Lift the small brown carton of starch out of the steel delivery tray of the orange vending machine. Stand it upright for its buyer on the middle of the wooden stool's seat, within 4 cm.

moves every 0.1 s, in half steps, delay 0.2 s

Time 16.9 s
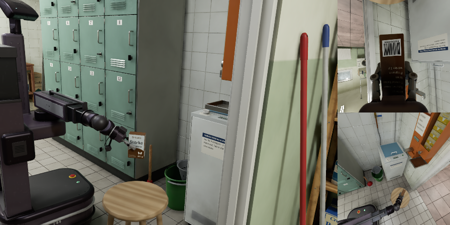C515 R464624549585551493508500600037e404597570

R500550500e500544500
R500550500e500544500
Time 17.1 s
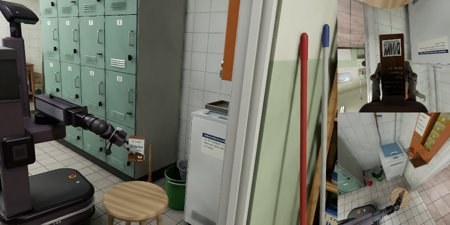C515 R464629549585552493508500600037e404602570

R500550500e500544500
R500548500e499544501
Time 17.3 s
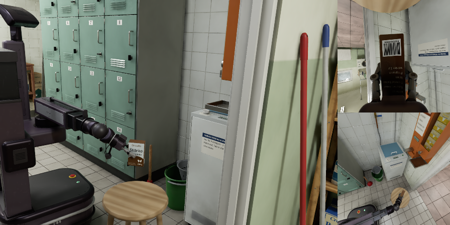C515 R464634549585552493508500600037e404607570

R500548500e500544500
R500548500e499544501
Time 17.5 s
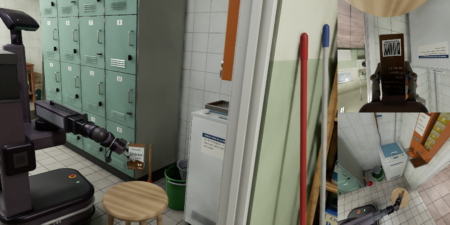C515 R464639549585551493508500600037e404612570

R499550501e500544500
R499548501e499544501
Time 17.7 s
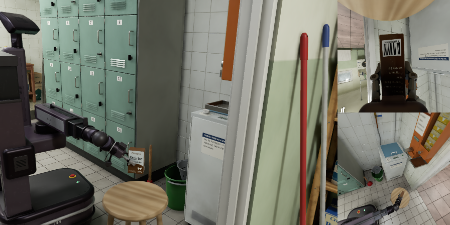C515 R464644549586551493508500600037e404617570

R500544500e499544501
R500538500e497544500
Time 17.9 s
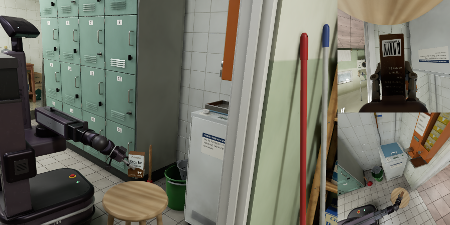C515 R464649549586551493508500600037e404622570

R500528500e499534501
R500520500e499522501
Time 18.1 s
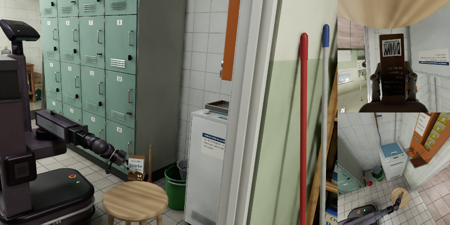C515 R464653549586550493508500600037e404627570

R500512500e500514500
R500506500e500508500
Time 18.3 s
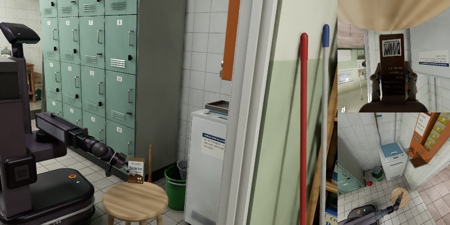C515 R464656549586550493508500600037e404631570

hold
hold
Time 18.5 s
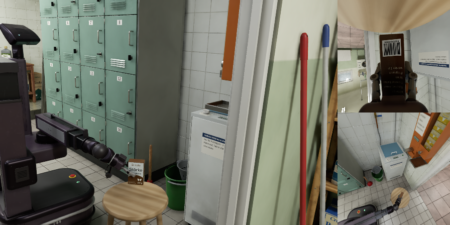C515 R464657549586550493508500600037e404633570

hold
R499504501
R499518501e499518501
R500534500e500534500
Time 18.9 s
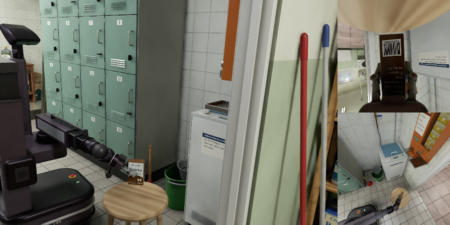C515 R464657549586550493508500600037e404633570

R500548500e503542500
R500556500e503546500
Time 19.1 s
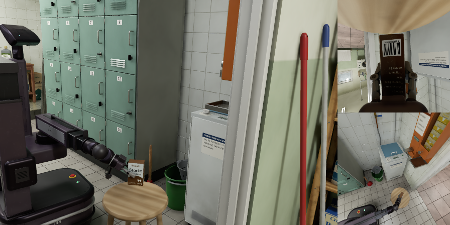C515 R464659549586550493508500600037e404635570

R500554500e503544500
R500550500e500544500
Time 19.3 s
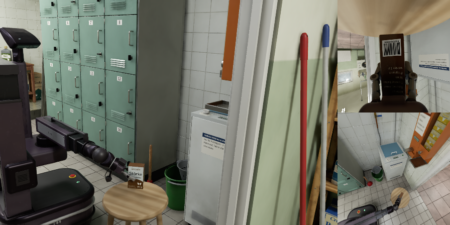C515 R464664549586550493508500600037e404639570

R500544500e499544501
R500532500e496540501
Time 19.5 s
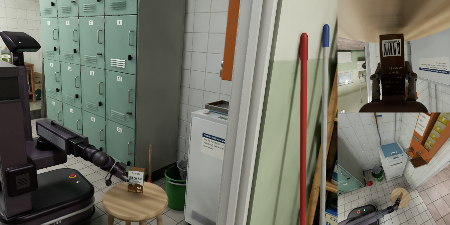C515 R464670549586551493508500600037e404644570

R499514501e497520503
hold
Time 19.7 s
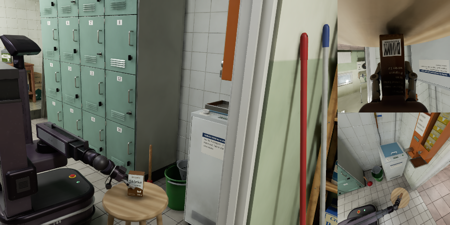C515 R464674549586551493508500600037e404649570

hold
hold
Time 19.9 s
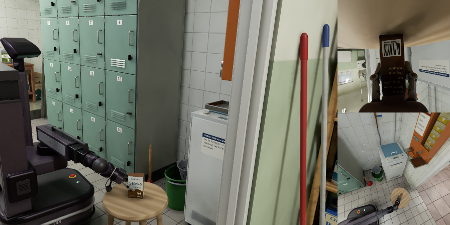C515 R464676549587549493508500600037e403652570

R500502500500500500533
hold
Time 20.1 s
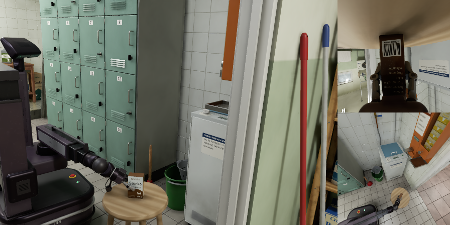C515 R464676549587550493508500600037e403652570

hold
hold
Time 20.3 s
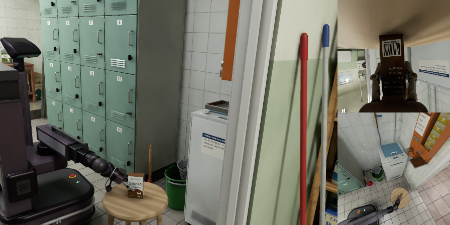C515 R464676549587550493508500600037e403652570

hold
hold
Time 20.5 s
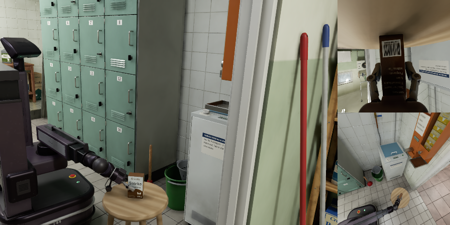C515 R464676549586550493508500600051e403652570

hold
R492500500
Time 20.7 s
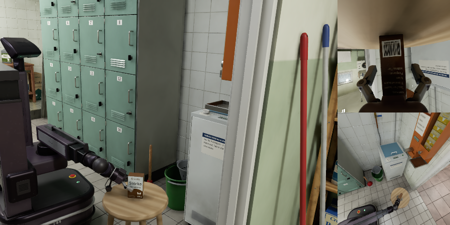C515 R464676549586550493508500600069e403652570

R477500502
R455498504500500497500
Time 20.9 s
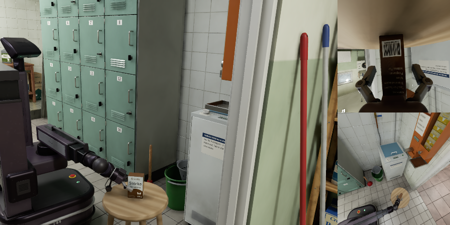C515 R464676549586550493508500600070e404652570

R433494507500500494500
R423488508499500493500
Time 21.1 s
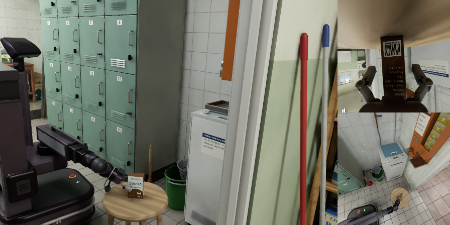C515 R462676549586550493508500600070e401652570

R422482506499500490500
R435482506499500490500
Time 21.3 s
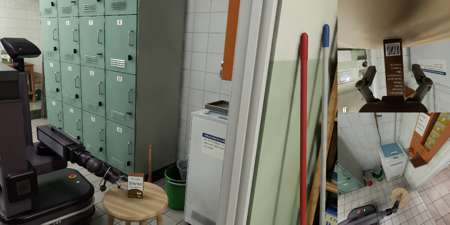C515 R454676550587548493508500600070e395652572

R453484505499500490500
R474490502
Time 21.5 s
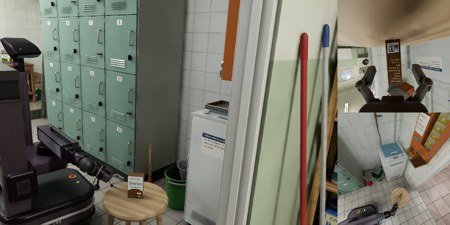C515 R446674551589545493508500600070e386652573

R490496501
R499498499
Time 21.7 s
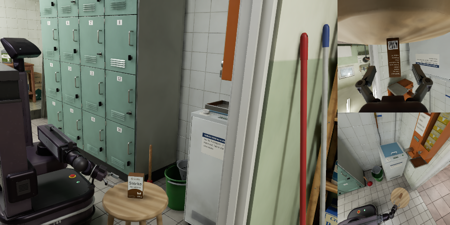C515 R440672551591541493508500600070e380652574

hold
hold
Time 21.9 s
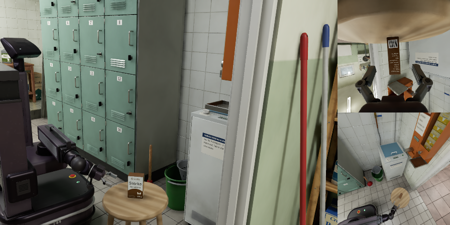C515 R439672551591540493508500600070e379652575

hold
hold
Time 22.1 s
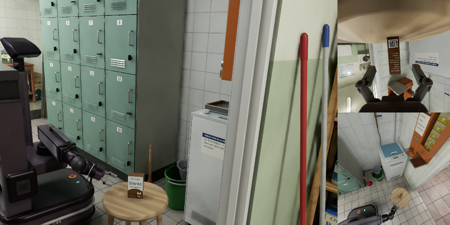C515 R439672551591541493508500600070e379652574

hold
hold
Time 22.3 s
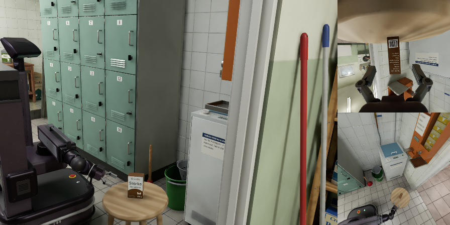C515 R439672551591541493508500600070e379652574

hold
hold
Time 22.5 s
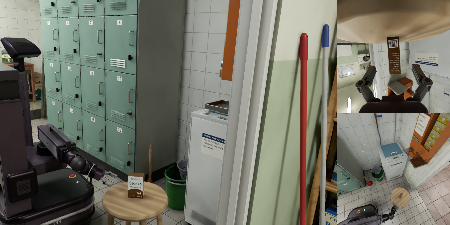C515 R439672551591541493508500600070e379652574

hold
hold
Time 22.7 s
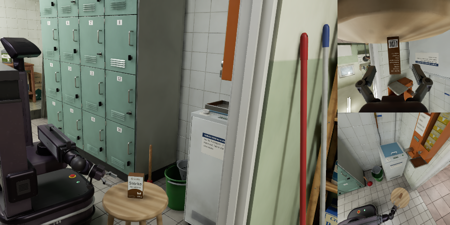C515 R439672551591541493508500600070e379652574

hold
hold
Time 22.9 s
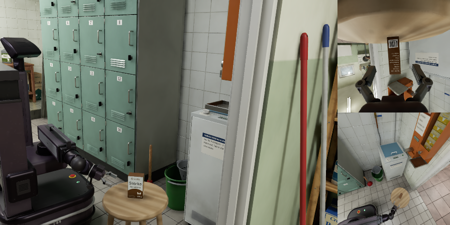C515 R439672551591541493508500600070e379652574

done
